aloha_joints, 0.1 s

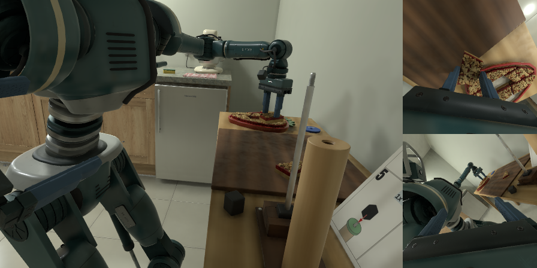R joints -32 24 60 129 -35 103 -21, 181 -292 221, 17 98 0, 79 -14 -60, 110. L joints 59 77 -58 104 -96 93 -110, 411 419 89, 0 0 -100, -70 71 0, 45. Torso joints 404. Base. Camera 397 -499 314, -23 91 -34, 96 26 5
[1.034, 1.340, -1.017, 1.811, -1.679, 1.626, -1.925, 0.41, -0.556, 0.414, 1.053, 2.247, -0.608, 1.801, -0.373, 1.00, 0.404, 0.000, 0.000, 0.000]

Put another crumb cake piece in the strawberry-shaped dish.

[1.028, 1.357, -1.009, 1.804, -1.672, 1.624, -1.790, 0.37, -0.556, 0.414, 1.053, 2.247, -0.608, 1.801, -0.373, 1.00, 0.404, 0.000, 0.000, 0.000]
